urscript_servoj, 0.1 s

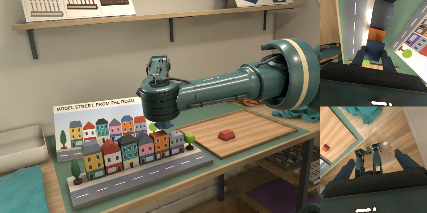R joints 136 66 -107 118 122 -98 60, 346 -261 1098, 1 12 -99, -12 -99 -12, 110. L joints 108 101 -104 114 89 -96 -61, 309 489 928, 0 0 -100, 96 27 0, 43. Torso joints 350. Base. Camera -556 619 1290, 94 -13 -32, -16 -98 -7
servoj([2.3732, 1.1518, -1.8711, 2.0517, 2.1286, -1.7110, 1.0423]) # right
rq_move(0) # right
servoj([1.8927, 1.7616, -1.8081, 1.9852, 1.5448, -1.6699, -1.0655]) # left
rq_move(155) # left
set_torso([0.350])
set_base([0.000, 0.000, 0.0000])

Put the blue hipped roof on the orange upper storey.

servoj([1.8763, 1.7687, -1.8116, 1.9840, 1.5347, -1.6523, -1.0742]) # left
rq_move(177) # left
set_base([0.000, 0.000, 0.0001])
